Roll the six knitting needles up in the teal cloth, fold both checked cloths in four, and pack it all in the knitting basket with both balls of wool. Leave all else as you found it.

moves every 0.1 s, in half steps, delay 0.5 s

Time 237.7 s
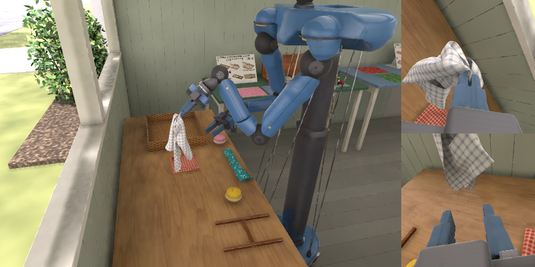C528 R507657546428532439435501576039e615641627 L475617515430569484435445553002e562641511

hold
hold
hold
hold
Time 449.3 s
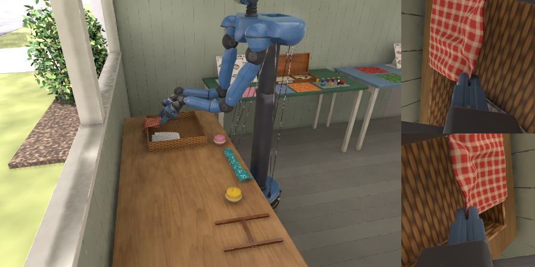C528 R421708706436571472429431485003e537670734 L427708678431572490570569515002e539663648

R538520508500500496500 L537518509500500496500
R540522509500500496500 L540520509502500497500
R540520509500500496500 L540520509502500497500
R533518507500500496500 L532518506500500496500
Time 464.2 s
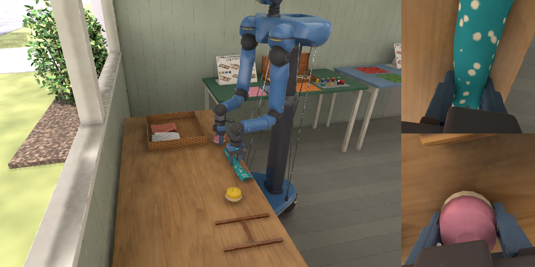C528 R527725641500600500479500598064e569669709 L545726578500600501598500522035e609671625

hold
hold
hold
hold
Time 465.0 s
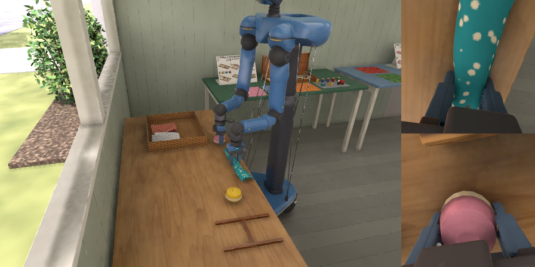C528 R527725641500600500479500598063e569669709 L545726578500600501598500522035e609671625

L500500500
L498496499
L498492499
L498484499499500502500
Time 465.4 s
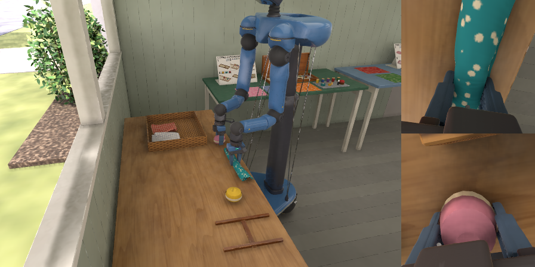C528 R527725641500600500479500598063e569669709 L545726578500600501598500522035e609671625

L497476501499500502497
L496472500501500503500
L496472500501500503497
L497472498499500502500
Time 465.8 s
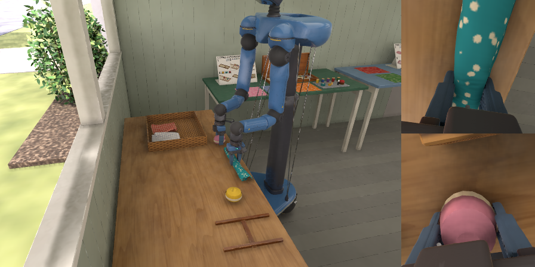C528 R527725641500600500479500598063e569669709 L545725578500600501598500522034e609671625

L498472499499500502497
L498478499
L498486499499500502497
L500492500
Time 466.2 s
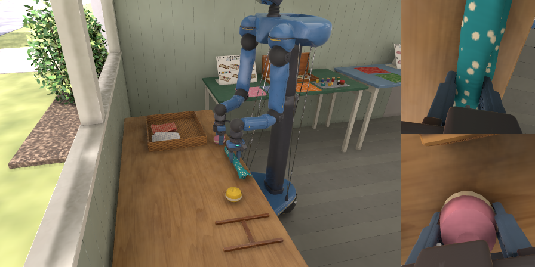C528 R527725641500600500479500598063e569669709 L544720578498600500598501522030e609671625

hold
L500498500
hold
hold
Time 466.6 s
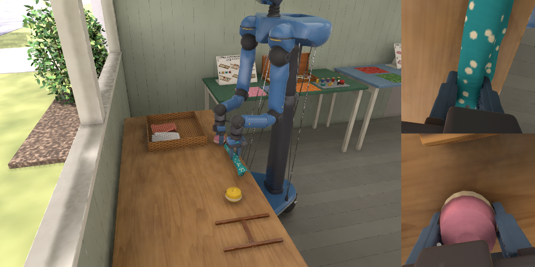C528 R527725641500600500479500598063e569669709 L544715577497600500598503522028e608671624

hold
hold
hold
R498476506499500502500 L492478502499500509500
R500454512500500504500 L481456504497500515500
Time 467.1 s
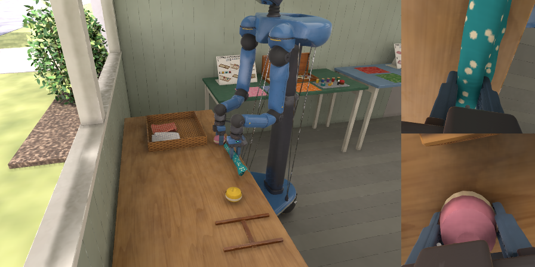C528 R527725641500600500479500598063e569669709 L544714577497600499598503522028e609671624

R499446516498500506500 L475448505496500517500
R497448519498500506500 L473450509496500517500
R494458525498500506500 L470462517499500513500
R494472532500500507500 L469476523499500509500
R493480541 L466482530498500506500
R490484548500500504500 L463484538
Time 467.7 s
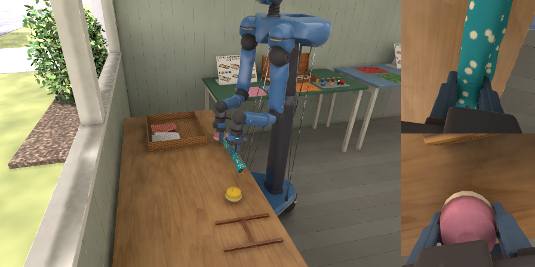C528 R527719643497600500479500598063e570669710 L541708578490599498597511522028e609671625

R488484556498500506500 L464486545500500504500
R488486559498500506500 L462488552
R488488559500500504500 L463488554501500503500
R487490561501500503500 L460490555501500503500
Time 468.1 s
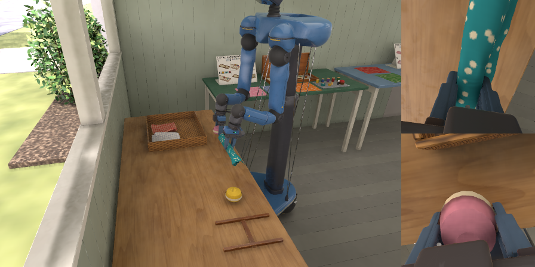C528 R526710649492600499479500598063e573670714 L534701582481598496596520521028e609671624

R488492559501500503500 L461494553501500503500
R490494553501500503500 L463496550
R490496548501500503500 L464496548
R490496548501500503500 L464496548
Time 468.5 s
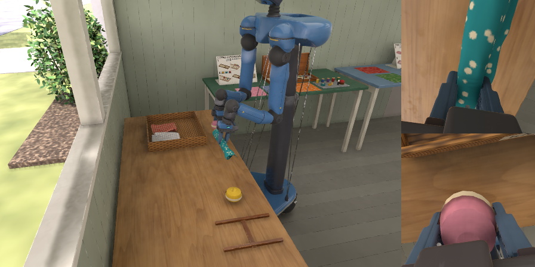C528 R523707661489599497479501598063e577671722 L525698592478598495595522521028e607671622

R490494548 L464496548
R490496548501500503500 L465498547501500498500
R490496546 L464498548
R490498546 L464498548
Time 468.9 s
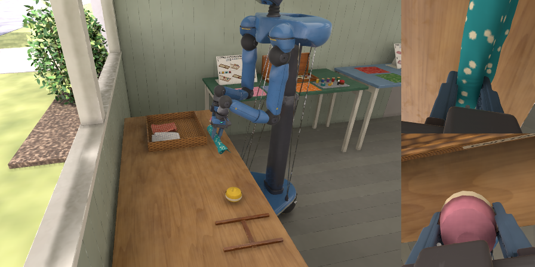C528 R520705674487599497479500598063e582671728 L517697604477597495595523522028e603671621

R490496546 L466498549501502498500
R491496547 L466498549
R491498547501502503500 L466498549
R491498544 L466498549500500500500
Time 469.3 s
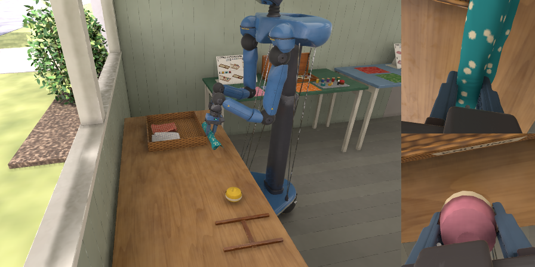C528 R518705685485599497478500598063e587671731 L509696615478597495595522522028e596671620

R493498543 L466496549
R492498542 L464496548501500498497
R491496540 L464498548
R492496538 L466498549
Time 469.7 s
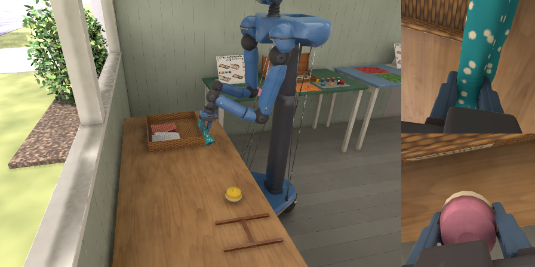C528 R515704695485599496479500598063e591670732 L501696626479598496595521521028e588670622

R493498536 L469498549
R494498532501500503500 L469498549501500498500
R493496529 L470498547
R494496527 L470498547501500498500
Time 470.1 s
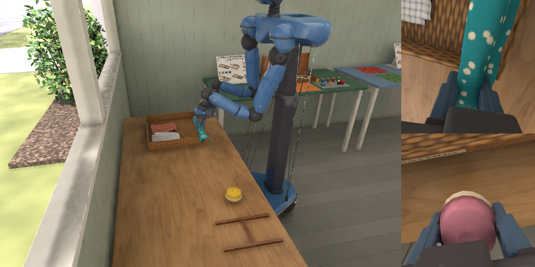C528 R513704704484599496479500598063e595670731 L493696637480598496596520521028e579668625

R495498526 L468498546
R496498524 L467500548501500498500
R496496521 L467500550
R496496521501500503500 L469500552501500498500
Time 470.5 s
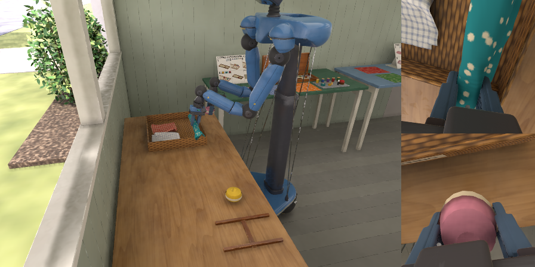C528 R512703712483598496479500598063e596670730 L485696647481598496596519521028e570664630

R496498521 L467502550502500497500
R497498519 L470504550502500497500
R497496515 L472504546502500497500
R499496513 L476504541
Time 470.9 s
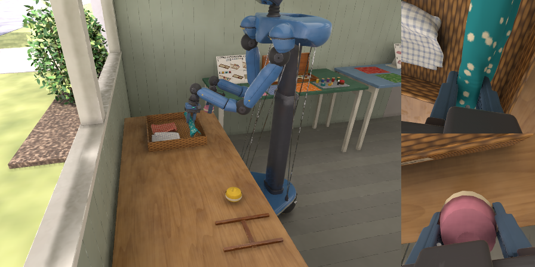C528 R511703718483598496479500598063e596670728 L478696658483598496596518521028e562660635

R497496512 L477504535502500497500
R498496511499500502500 L483508530500500496500
R497496508 L488522526500500496500
R497496508 L490536522502500494500
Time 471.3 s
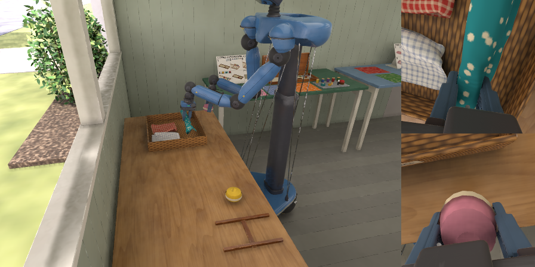C528 R510702722482598496479500598063e596670727 L471697669485599497596515522028e553653641

R497496505 L493540515502500494500
R498496503 L495536511503500495500
R499498502 L498522506
hold
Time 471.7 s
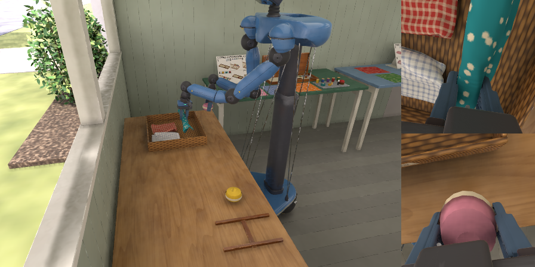C528 R509702725481598496479500598063e596670726 L466700677489599498597512522028e547647646

hold
hold
hold
hold
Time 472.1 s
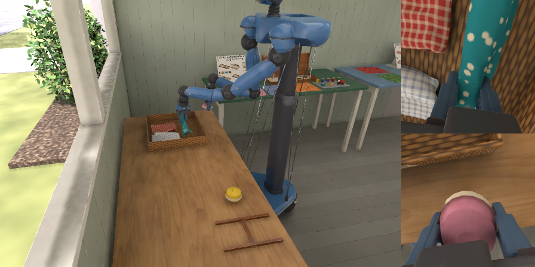C528 R508701726481598496479500598063e595670726 L465708680494600499597507522028e542641648

hold
hold
hold
hold
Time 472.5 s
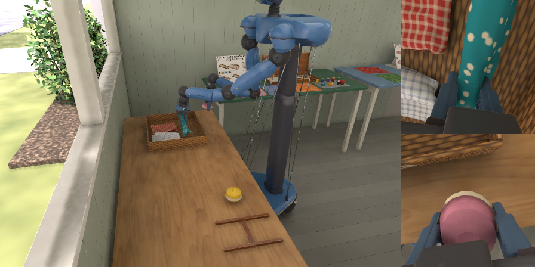C528 R508701726481598496479500598063e595670726 L465708680493600499597507522028e542641648

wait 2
L500502500498500503500
L498504499497500508500
L498506499497500512500
L498508499497500515500
L497510498496500517500
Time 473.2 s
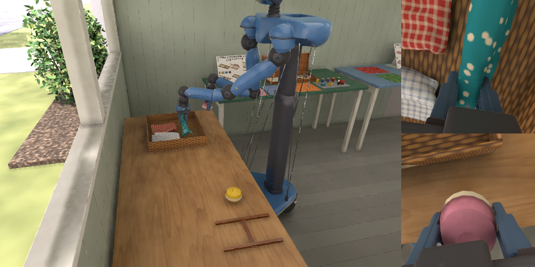C528 R508701726481598496479500598063e595670726 L465708680493600499597507522028e542641648

L496512500495500518500
L497512501496500517500
L498512499497500515500
L503516499497500512500
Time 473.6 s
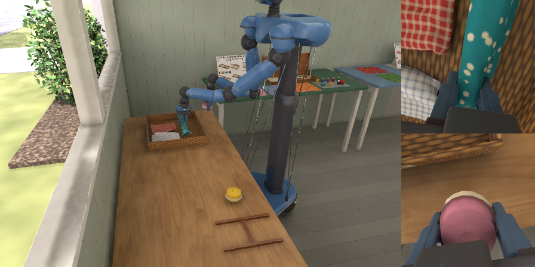C528 R508701726481598496479500598063e595670726 L464709680488599498597513522028e544643648

L506516502498500511500
L512518503499500509500
L517516504497500508497
L519516503499500502500
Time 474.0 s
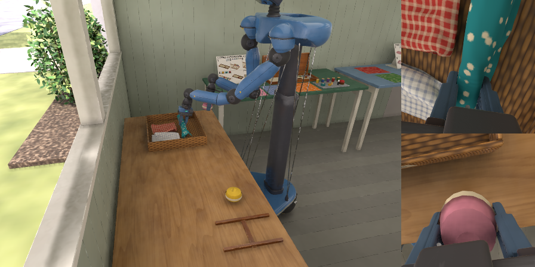C528 R508701726481598496479500598063e595670726 L463712680475597495594526521028e550648648

L521514504502500497500
L523512505502500494500
L525510506500500493500
L525508506502500489500
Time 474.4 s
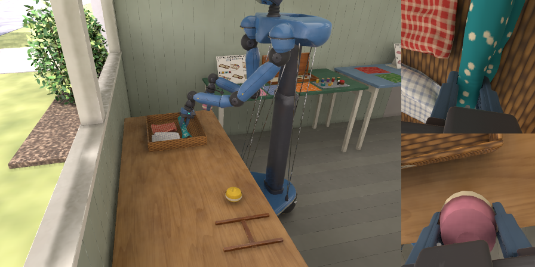C528 R508701726481598496479500598063e595670726 L465716680467594493592534521027e554652647

L524510504503500488500
L522510502503500488500
L522512502503500485500
L524512504504500483500
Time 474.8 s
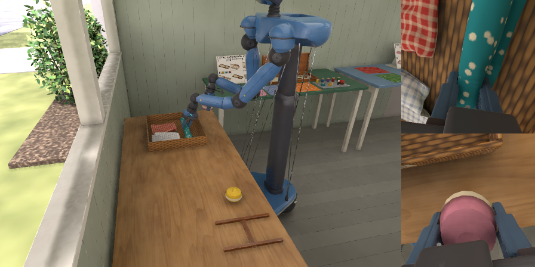C528 R508701726481598496479500598063e595670726 L469719681468595493592533521027e558654646

L527512503503500481500
L525514502502500482500
L521514501503500485500
hold
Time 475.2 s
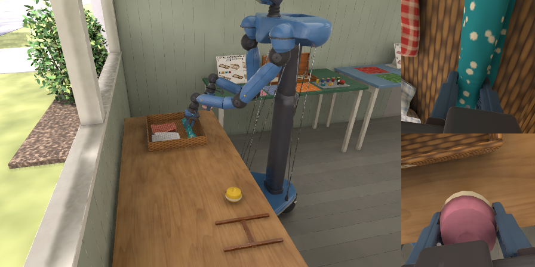C528 R508701726481598496479500598063e595670726 L474720682475597495594525521027e558655646

hold
hold
hold
hold
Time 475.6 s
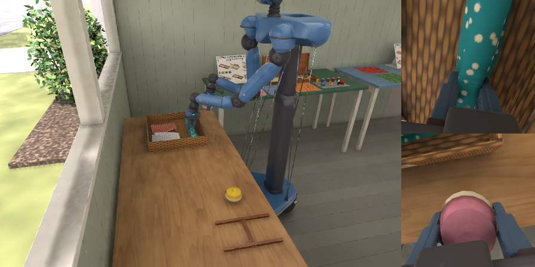C528 R508701726481598496479500598063e595670726 L478721683485599498596515522027e556653647

hold
hold
hold
hold
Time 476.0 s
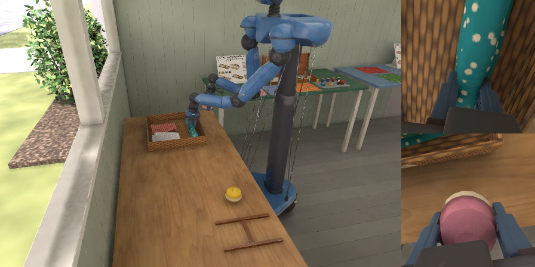C528 R508701726481598496479500598063e595670726 L479721684488599499597512522027e556653647

hold
hold
hold
hold
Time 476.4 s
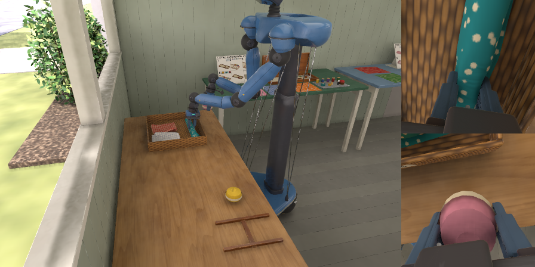C528 R508701726481598496479500598063e595670726 L479721684488599499597512522027e556653647

hold
hold
hold
L510510499499500494500
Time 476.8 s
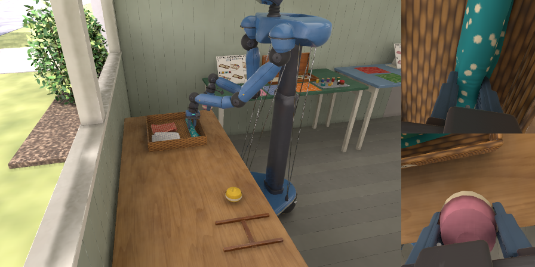C528 R508701726481598496479500598063e595670726 L479721684488599498597512522027e556653647

L513508499500500493500
L513504499503500492500
L513502499503500492500
L510498499500500493497
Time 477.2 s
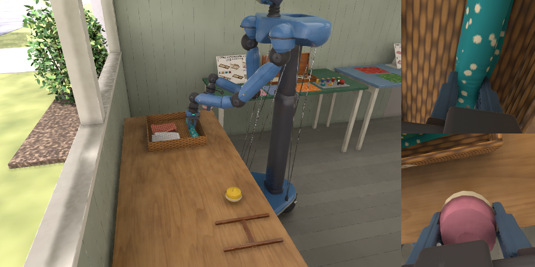C528 R508701726481598496479500598063e595670726 L479721684488599498597512522027e556653647

L507498500
L504500500500500496497
L502500501501500498500
L500500500500500500497
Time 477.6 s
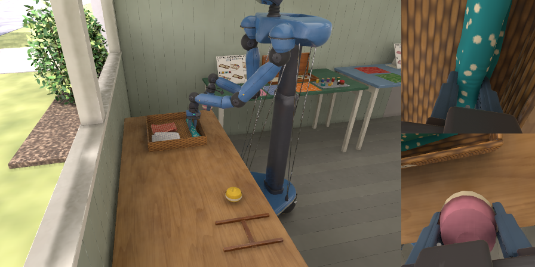C528 R508701726481598496479500598063e595670726 L481721684491600499597509522027e556653647

hold
hold
hold
hold
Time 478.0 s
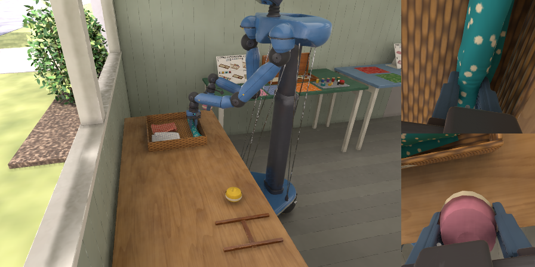C528 R508701726481598496479500598063e595670726 L482720684495600499597505522025e555653647

L498502499500500500509
L498502499500500500515
L496502500
L494502498501500498520
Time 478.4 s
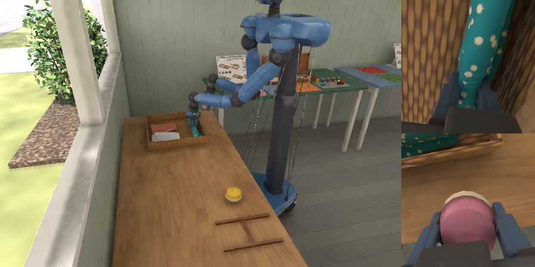C528 R508701726481598496479500598063e595670726 L482720684495600499597505522024e555653647

L491500499
L492500497501500498506
L494500498500500496500
L494498498499500497506
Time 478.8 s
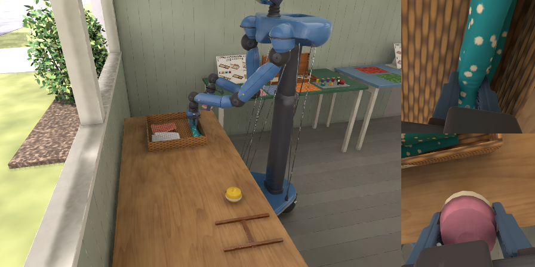C528 R508701726481598496479500598063e595670726 L482720684495600499597505522026e555652647

L494498498501500498500
hold
hold
hold
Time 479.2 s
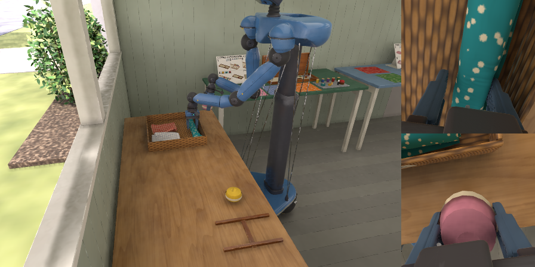C528 R508701726481598496479500598063e595670726 L480721684496600500598504522052e553651647

hold
L500500500
hold
hold
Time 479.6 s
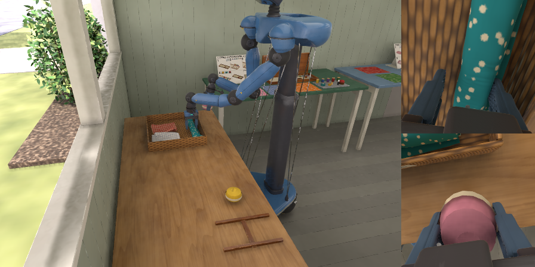C528 R508701726481598496479500598063e595670726 L479720683498600500598501522058e551649648

hold
hold
hold
hold
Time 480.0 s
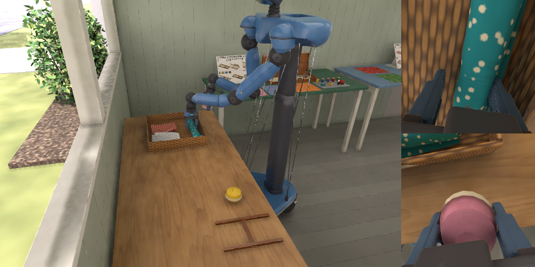C528 R508701726481598496479500598063e595670726 L479720683498600500598502522058e551649648

hold
hold
hold
hold
